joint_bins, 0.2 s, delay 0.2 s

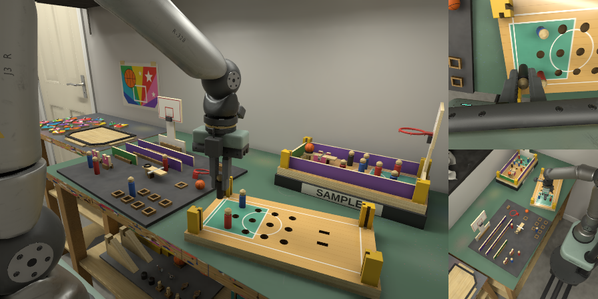R joints -1 2 -13 124 1 54 -26, 398 -70 951, 0 1 -100, 24 -97 -1, 15. Torso joints 428. Base. Camera -36 -403 1221, 76 56 -33, 60 -80 1

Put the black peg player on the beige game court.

144 138 117 117 133 130 101 1 128 128 128 128
